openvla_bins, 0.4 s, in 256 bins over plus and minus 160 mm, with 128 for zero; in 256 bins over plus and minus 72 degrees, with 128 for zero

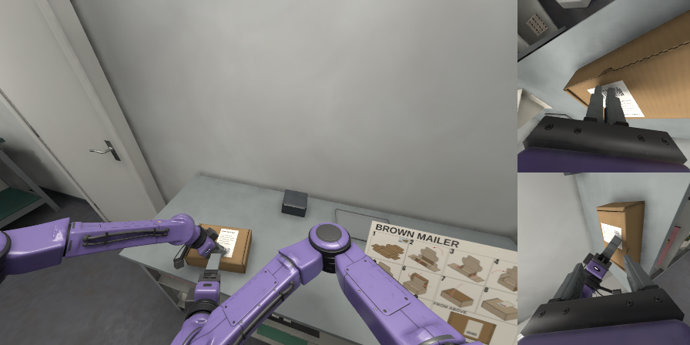R -124 278 489, -8 -14 99, -8 99 13, 70. L -142 295 647, 44 62 65, -60 -34 73, 10. Base. Camera 713, 0 -80 -60

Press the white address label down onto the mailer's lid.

128 128 128 128 128 128 190 108 88 101 128 128 128 131 128 128 128
